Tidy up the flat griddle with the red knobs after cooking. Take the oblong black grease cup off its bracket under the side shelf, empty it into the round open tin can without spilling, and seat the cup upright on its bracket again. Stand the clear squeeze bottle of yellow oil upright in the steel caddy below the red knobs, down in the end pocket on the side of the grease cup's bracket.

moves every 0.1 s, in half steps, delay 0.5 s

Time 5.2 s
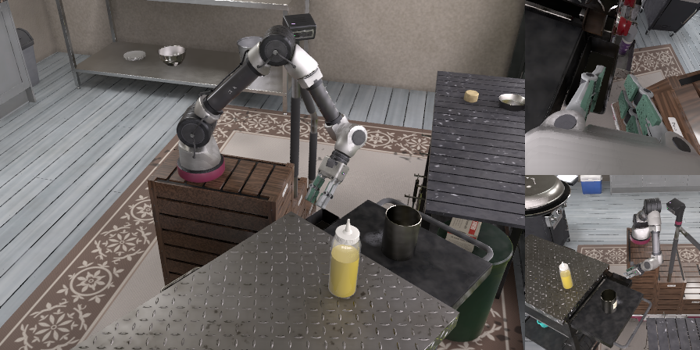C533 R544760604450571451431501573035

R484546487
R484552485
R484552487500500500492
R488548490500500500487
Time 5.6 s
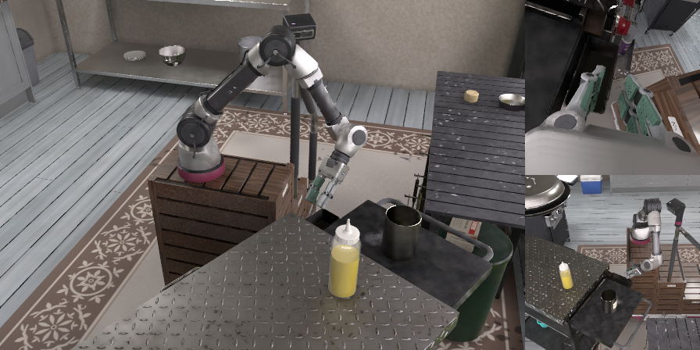C533 R544760604449571451432501573035

R492540495
R492530497
R496518500
hold
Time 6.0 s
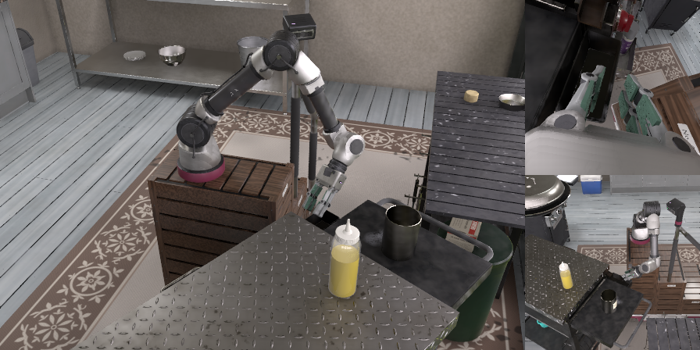C533 R541769601449571451432501573035

hold
R499500503499500498478
hold
hold
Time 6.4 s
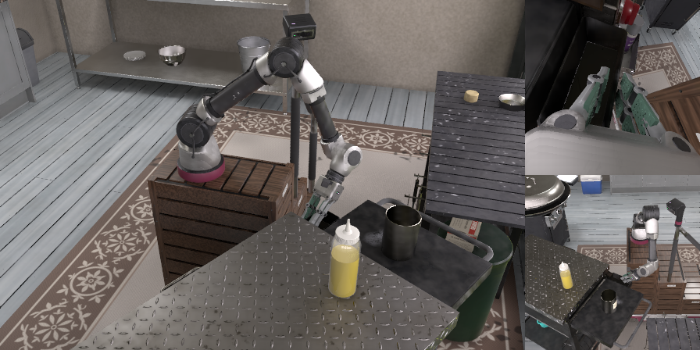C533 R540777599449571451432501573022

hold
hold
hold
hold
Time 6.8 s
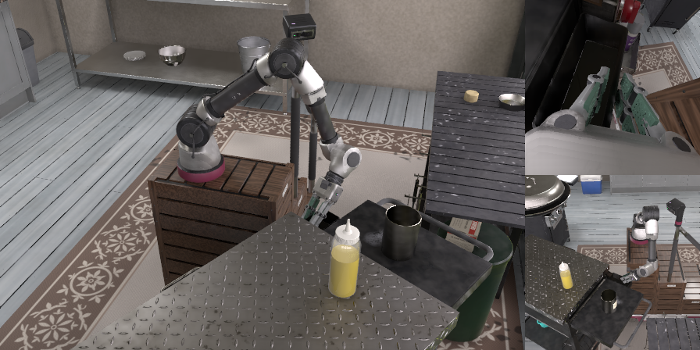C533 R539778599449571451432501573022

hold
hold
hold
R511492511
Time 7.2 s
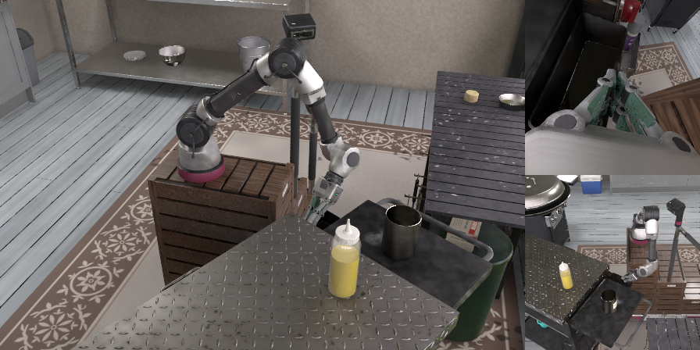C533 R539778599449571451432501573003

R520484520
R528476528
R527470531
R519454523
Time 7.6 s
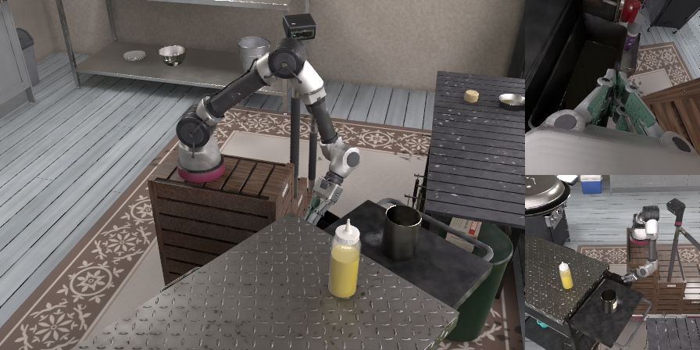C533 R539778599449571451432501573003

R509436514
R500418506
R500410504
R509406496498494501500
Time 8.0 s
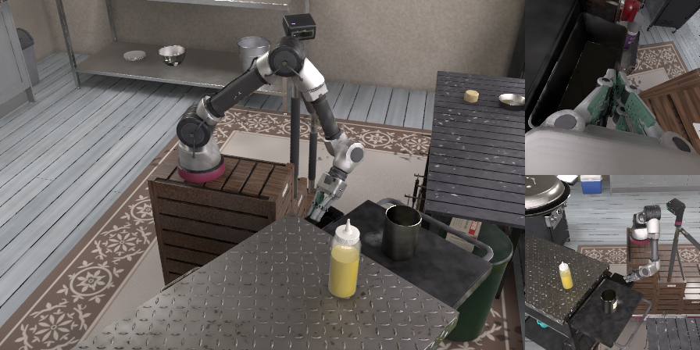C533 R544775602449571452432501573003

R524404489498488501500
R539404483498480501500
R548406480498476501500
R552412478498474501500
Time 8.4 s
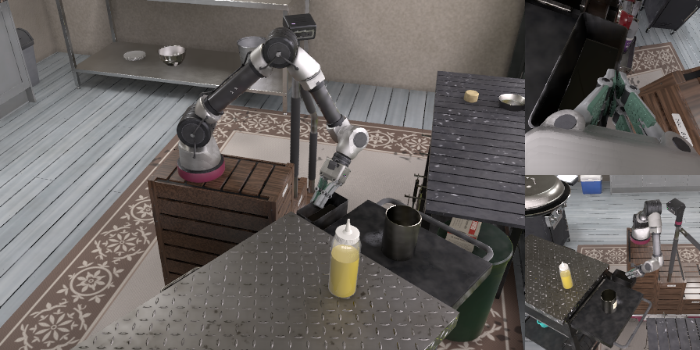C533 R545761605450572452432501573003

R550418479498476501500
R539436483498482501500
R526456490497486499500
R511478496
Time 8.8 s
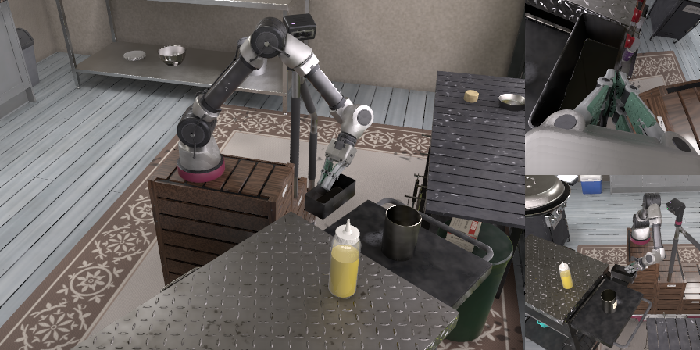C533 R551741602455572447425501566003

R503492501
hold
hold
R521494492498490501500
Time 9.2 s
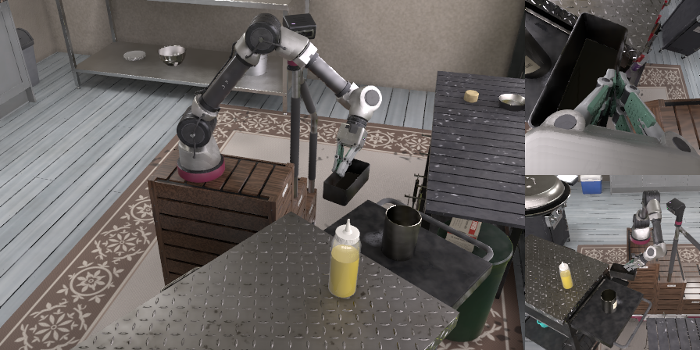C533 R561726597462571441416500554003

R546486480497480499500
R575478467499468498500
R591474459499462498500
R601472455503460492500
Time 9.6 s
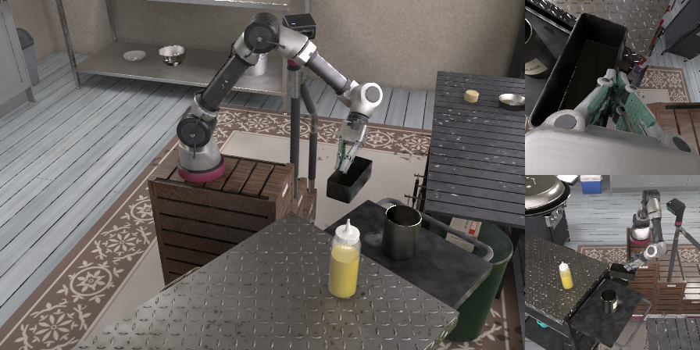C533 R562724597464571440415501552003

R599474458510460486500
R594476460519466478500
R587480465528472472500
R571480468533480468500
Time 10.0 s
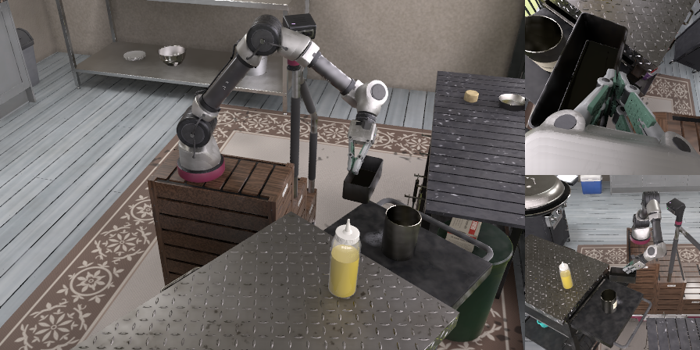C533 R573721592474572435407501537003

R555478475533488468500
R534476483532496471500
R518476491529504474500
R504478494527508477500
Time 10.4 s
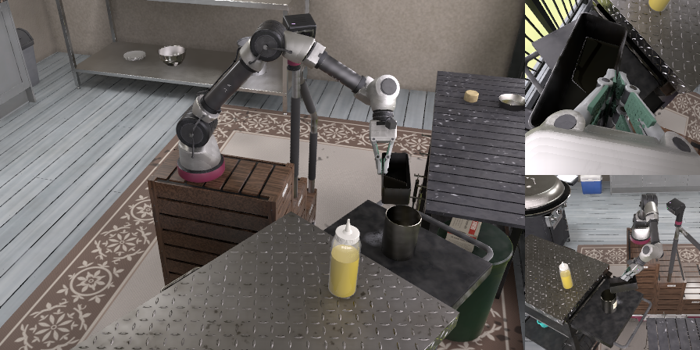C533 R593717582498580440401508514003

R500482496526508477500
R498484494523506481500
R498486494521506481500
R497488493521506481500
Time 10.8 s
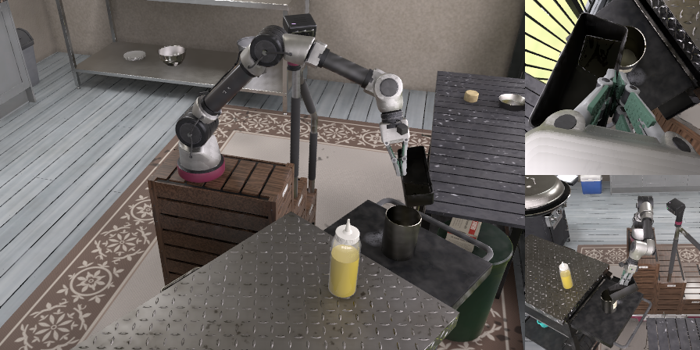C533 R603714577519590461404525511003

R495490491521506481500
R495492493519506482500
R495492493519508482500
R495494491518508480500
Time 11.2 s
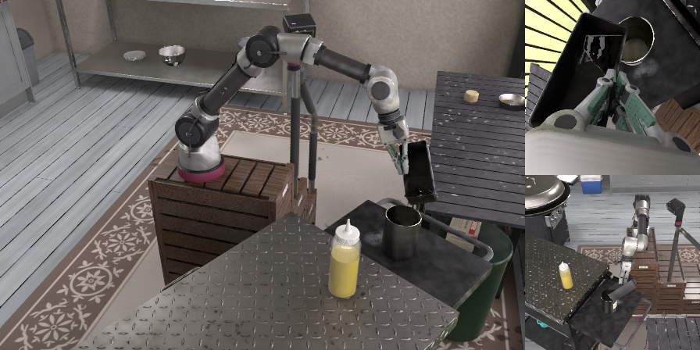C533 R603711576530592476409535521003

R492496490518506480500
R490498491518506480500
R490498491519506482500
R490498491518506480500
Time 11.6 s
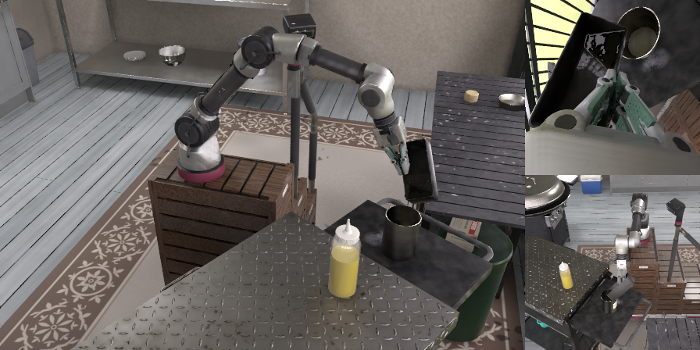C533 R603709574541590488415543531003

R490500491518506480500
R489502489518506480500
R489500489518506480500
R488500490518506480500
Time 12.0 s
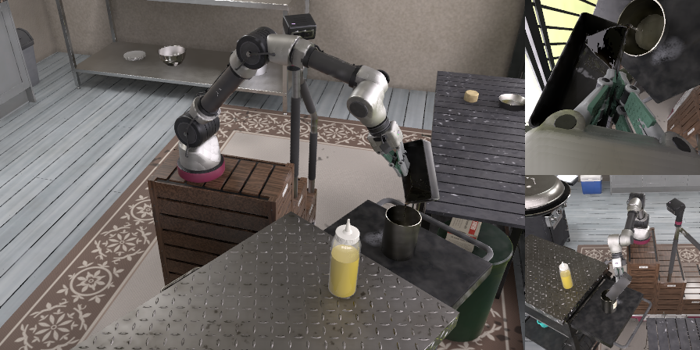C533 R602709572552585497423549541003

R486498490518506480500
R486496490518506480500
R488494490516506479500
R486494490516506479500
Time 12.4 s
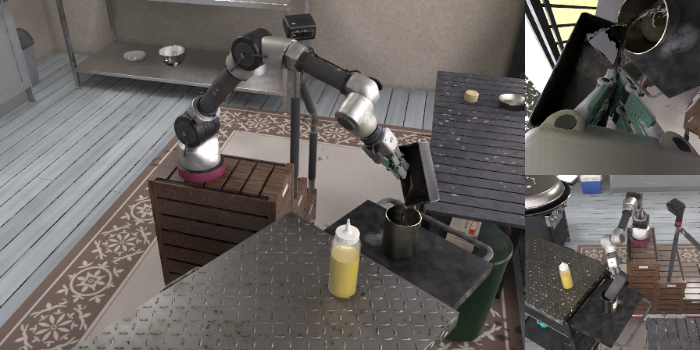C533 R600709569564577506432552551003

R484496491517506478500
R484496491517504478500
R485498489516504479500
R485498489516506479500
